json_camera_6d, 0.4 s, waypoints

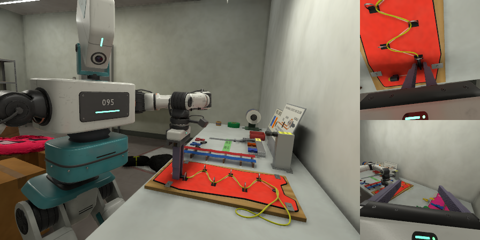R -312 -102 255, 97 13 23, 20 19 -96, 128. L -9 192 713, -5 99 15, -29 13 -95, 23. Base. Camera 1131, 5 -99 -16
{"right": {"position": [-0.312, -0.102, 0.255], "rotation": [0.166, -0.973, -0.161, 0.199, 0.193, -0.961], "gripper": 0.128}, "left": {"position": [-0.009, 0.192, 0.713], "rotation": [0.954, 0.091, -0.284, -0.294, 0.133, -0.946], "gripper": 0.023}, "base": [0.000, 0.000, 0.000]}

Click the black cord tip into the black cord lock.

{"right": {"position": [-0.312, -0.102, 0.255], "rotation": [0.166, -0.973, -0.161, 0.199, 0.193, -0.961], "gripper": 0.128}, "left": {"position": [-0.005, 0.192, 0.713], "rotation": [0.955, 0.091, -0.284, -0.294, 0.133, -0.947], "gripper": 0.027}, "base": [0.000, 0.000, 0.000]}
